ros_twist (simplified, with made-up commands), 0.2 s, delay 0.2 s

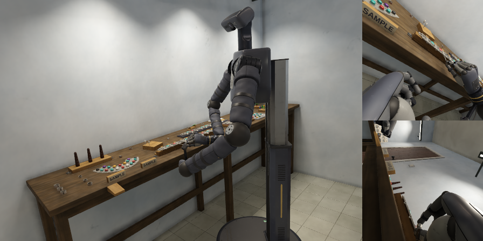R 420 -100 37, 90 -24 -36, 42 61 67, 0, tips 15 36 124, 16 56 126, 7 45 63, -10 42 56, -22 42 51. L 356 121 12, -53 -81 -24, -85 49 22, 28, tips 16 -17 107, 17 -77 108, 6 -44 74, -10 -40 66, -21 -39 60. Base. Camera 228 1330 521, 14 -97 -22, -99 -13 -9

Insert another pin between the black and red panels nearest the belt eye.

right_twist: {linear: {x: 0.013, y: -0.011, z: 0.000}, angular: {x: 0.00, y: 0.00, z: 0.00}}
right_gripper: {position: 0.000}
right_thumb: {thumb_x: 0.000, thumb_y: 0.000, thumb_z: 0.000}
right_index: {index_x: 0.000, index_y: 0.000, index_z: 0.000}
right_middle: {middle_x: 0.000, middle_y: 0.000, middle_z: 0.000}
right_ring: {ring_x: 0.000, ring_y: 0.000, ring_z: 0.000}
right_little: {little_x: 0.000, little_y: 0.000, little_z: 0.000}
left_twist: {linear: {x: 0.000, y: 0.000, z: 0.000}, angular: {x: 0.00, y: 0.00, z: 0.00}}
left_gripper: {position: 0.028}
left_thumb: {thumb_x: 0.000, thumb_y: 0.000, thumb_z: 0.000}
left_index: {index_x: 0.000, index_y: 0.000, index_z: 0.000}
left_middle: {middle_x: 0.000, middle_y: 0.000, middle_z: 0.000}
left_ring: {ring_x: 0.000, ring_y: 0.000, ring_z: 0.000}
left_little: {little_x: 0.000, little_y: 0.000, little_z: 0.000}
cmd_vel: {linear: {x: 0.000, y: 0.000}, angular: {z: 0.00}}
